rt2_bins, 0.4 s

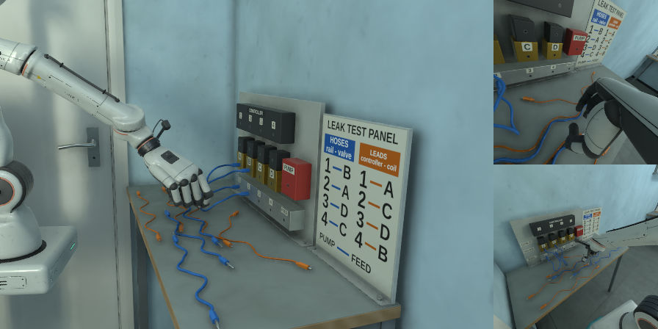R 540 27 64, 21 23 -95, 75 -67 1, 18, tips 24 39 155, 24 95 157, 9 62 106, -14 57 94, -30 56 85. Base. Camera 545 -1131 436, 12 97 -21, 99 -12 2

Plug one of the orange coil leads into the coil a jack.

0 132 176 120 118 138 160 234 129 129 128 128 125 128 128 128 128 128 128 128 128 128 128 128 128 128
